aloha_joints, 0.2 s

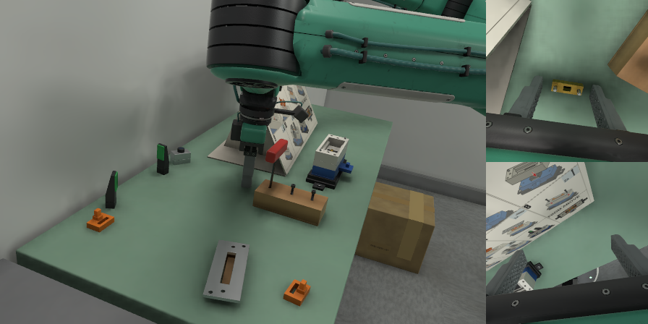R joints 96 27 -83 82 -86 100 -124, 659 -125 1029, -1 0 -100, 0 -100 0, 110. L joints 95 52 -113 109 86 -71 -85, 541 276 818, 0 0 -100, -62 79 0, 62. Torso joints 577. Camera 27 927 1217, 58 -71 -41, -74 -67 12
[1.660, 0.915, -1.976, 1.908, 1.501, -1.238, -1.480, 0.56, 1.669, 0.477, -1.451, 1.438, -1.504, 1.745, -2.170, 1.00, 0.577]

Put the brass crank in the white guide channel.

[1.650, 0.914, -1.979, 1.907, 1.490, -1.230, -1.477, 0.56, 1.669, 0.477, -1.451, 1.439, -1.504, 1.745, -2.169, 1.00, 0.577]
